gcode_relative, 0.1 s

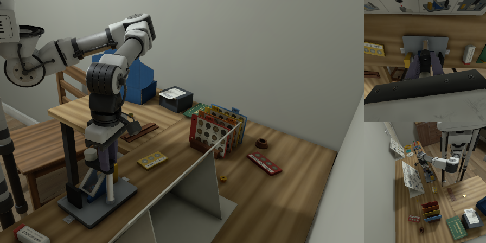R 400 -356 151, 1 0 -100, -71 -70 -1, 26. Base. Camera 271 -954 606, 42 77 -48, 89 -44 9

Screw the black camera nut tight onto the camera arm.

G91 G1 X0.0 Y0.0 Z0.0 A0.0 B0.0 C-12.4 S0.0
